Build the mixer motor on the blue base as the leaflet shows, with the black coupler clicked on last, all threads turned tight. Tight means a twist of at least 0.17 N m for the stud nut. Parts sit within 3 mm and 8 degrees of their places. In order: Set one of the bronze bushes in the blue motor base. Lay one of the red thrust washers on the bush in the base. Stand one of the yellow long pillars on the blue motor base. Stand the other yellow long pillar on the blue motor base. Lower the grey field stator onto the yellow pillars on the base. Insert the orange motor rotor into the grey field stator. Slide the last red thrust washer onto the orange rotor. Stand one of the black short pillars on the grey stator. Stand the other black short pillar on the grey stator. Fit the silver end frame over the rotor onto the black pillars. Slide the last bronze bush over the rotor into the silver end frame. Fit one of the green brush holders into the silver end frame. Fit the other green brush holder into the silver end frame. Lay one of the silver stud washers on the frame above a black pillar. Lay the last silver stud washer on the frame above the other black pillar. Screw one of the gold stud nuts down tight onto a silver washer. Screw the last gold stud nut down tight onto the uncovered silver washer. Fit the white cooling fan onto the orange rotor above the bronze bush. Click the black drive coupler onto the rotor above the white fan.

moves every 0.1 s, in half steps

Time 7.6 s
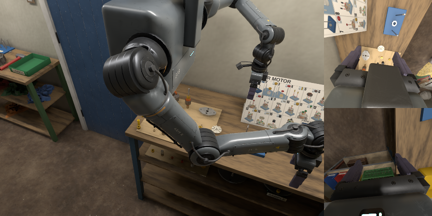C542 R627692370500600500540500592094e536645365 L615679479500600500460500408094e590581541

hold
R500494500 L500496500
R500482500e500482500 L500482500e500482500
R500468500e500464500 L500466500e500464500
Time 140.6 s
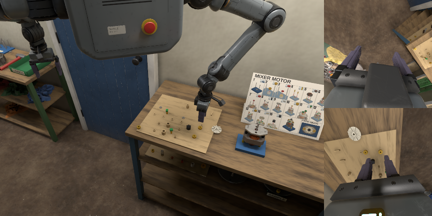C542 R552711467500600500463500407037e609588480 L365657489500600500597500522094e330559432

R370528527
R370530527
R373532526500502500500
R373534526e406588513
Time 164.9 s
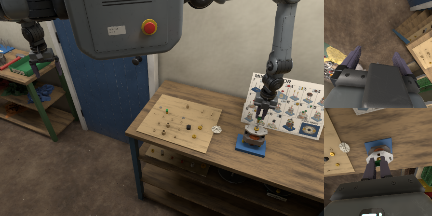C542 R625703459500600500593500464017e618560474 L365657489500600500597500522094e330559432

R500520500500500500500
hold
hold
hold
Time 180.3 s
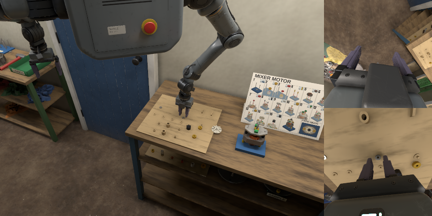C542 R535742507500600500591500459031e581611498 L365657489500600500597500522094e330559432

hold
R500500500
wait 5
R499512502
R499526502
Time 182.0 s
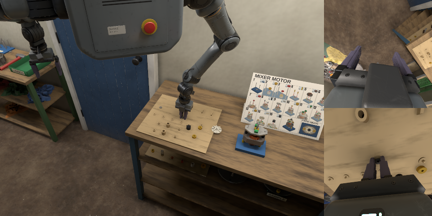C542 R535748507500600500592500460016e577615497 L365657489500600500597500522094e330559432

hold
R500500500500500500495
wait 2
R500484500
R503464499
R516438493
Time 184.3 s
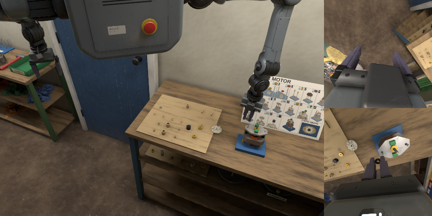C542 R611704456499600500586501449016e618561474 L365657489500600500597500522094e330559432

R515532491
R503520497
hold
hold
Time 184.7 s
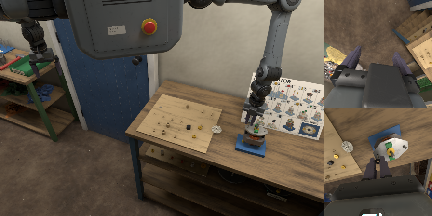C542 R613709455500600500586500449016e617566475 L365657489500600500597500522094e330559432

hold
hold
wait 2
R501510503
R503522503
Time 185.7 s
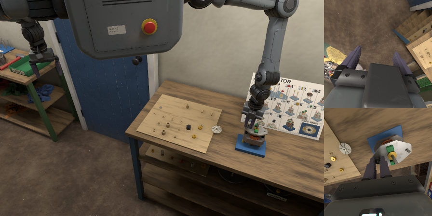C542 R613715456500600500586500449016e616572475 L365657489500600500597500522094e330559432

R499516502
R502510501
R500504500
hold
hold
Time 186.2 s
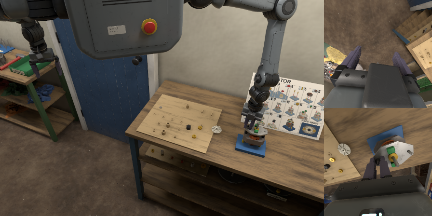C542 R613717456500600500586500449016e615574475 L365657489500600500597500522094e330559432

R500502500500500500511
hold
hold
hold
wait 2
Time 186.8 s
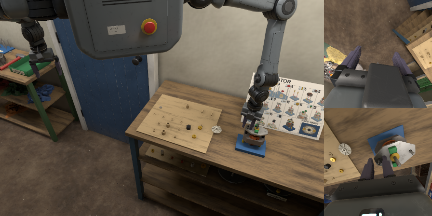C542 R613717456499600500586501449026e615574475 L365657489500600500597500522094e330559432

hold
hold
R503486497
R503468497
R493448506
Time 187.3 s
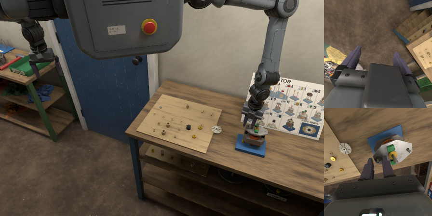C542 R613713455500600500586500449027e616570475 L365657489500600500597500522094e330559432

R479436515500502500504
R451452534
R423478551
R400494565
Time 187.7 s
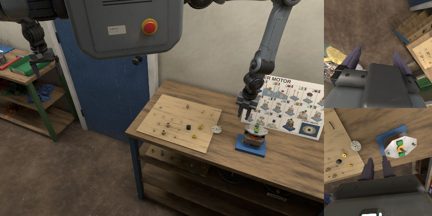C542 R603703463500600500585500448031e618560475 L365657489500600500597500522094e330559432

R393498571
R390500574500502500500
R388502573
R391504572
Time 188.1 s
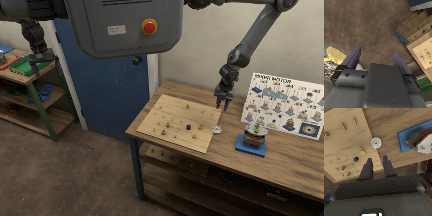C542 R578703479500600500585500447031e616566479 L365657489500600500597500522094e330559432

R390508574500502500500e476558544
R390514574
R389518576
R391526570
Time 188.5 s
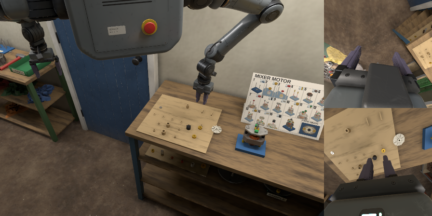C542 R554706496500600500585500447031e608581490 L365657489500600500597500522094e330559432

R393534571500502500500
R396540570
R397546568
R400552565500502500500e402566550
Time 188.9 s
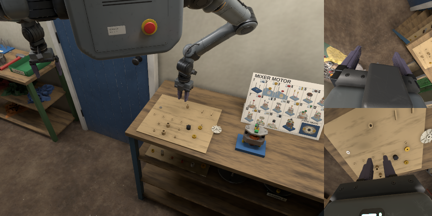C542 R531715512500600500584500446031e591599502 L365657489500600500597500522094e330559432

R402558566
R404562566
R406564561
R420568552500502500500
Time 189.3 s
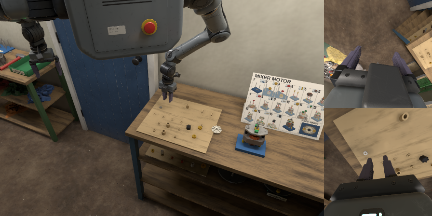C542 R509729526500600500584500445031e566612510 L365657489500600500597500522094e330559432

R440570540
R469556522
R490538509
R503520503
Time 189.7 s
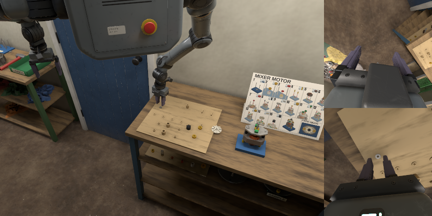C542 R500741532500600500583500444031e549618510 L365657489500600500597500522094e330559432

hold
hold
hold
hold
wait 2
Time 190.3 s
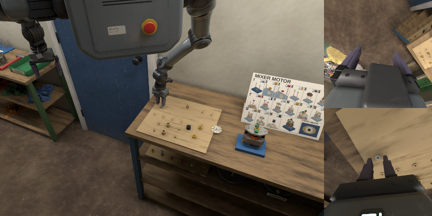C542 R500742532500600500583500444031e549618510 L365657489500600500597500522094e330559432

R498514499
R498528499
R497528497500502500500
R500522500500502500481
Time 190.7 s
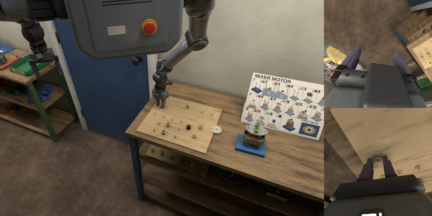C542 R500746532500600500583500444031e545620508 L365657489500600500597500522094e330559432

R501514503
R499504502500498500500
hold
hold
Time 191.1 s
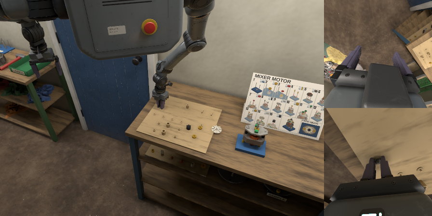C542 R500748532500600500583500444017e543621508 L365657489500600500597500522094e330559432

hold
hold
R500500500500500500495
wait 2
R500486500
R501466498
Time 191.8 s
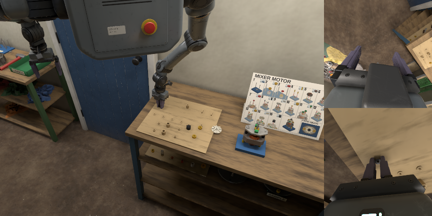C542 R500746532500600500583500444017e544620508 L365657489500600500597500522094e330559432

R505434498
R510406496
R528390485
R544386472498498499500e599446512
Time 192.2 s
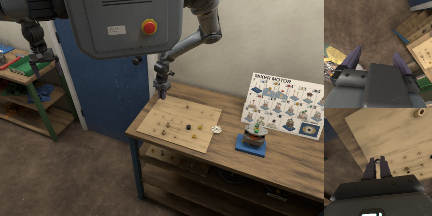C542 R504724529500600501583500444017e561613511 L365657489500600500597500522094e330559432

R562392460e601442502
R575402453
R588420443
R597436438
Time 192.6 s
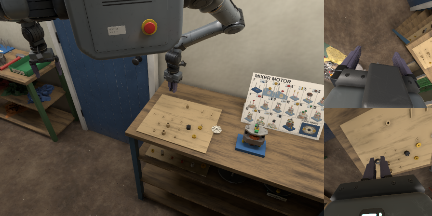C542 R521704519500600500584500445017e584600509 L365657489500600500597500522094e330559431

R605454433500498500500
R611470429
R615486426
R614494428
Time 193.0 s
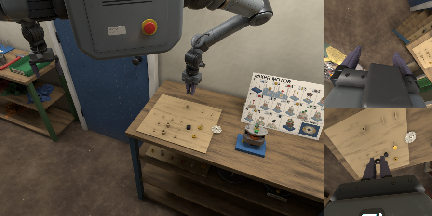C542 R546698503500600500584500446017e604585495 L365657489500600500597500522094e330559431

R611498429499498502500
R611500429
R613500430
R615500430
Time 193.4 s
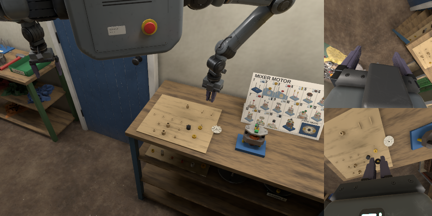C542 R571698486500600500584500446017e615567481 L365657489500600500597500522094e330559432

R613500430500498500500
R611500429
R613500430
R613500430
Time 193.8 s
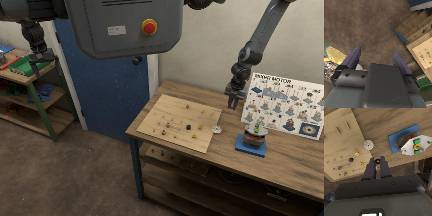C542 R596698470500600500585500447017e618556475 L365657489500600500597500522094e330559432

R613500430
R611500429501498498500
R610502431
R605506435
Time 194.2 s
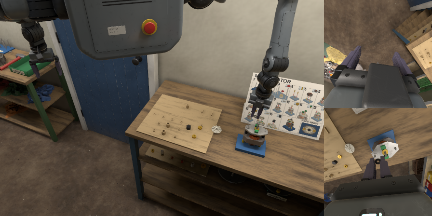C542 R621698455500600500585500448017e618555474 L365657489500600500597500522094e330559432

R585526446
R559546461
R529548482
R511536494
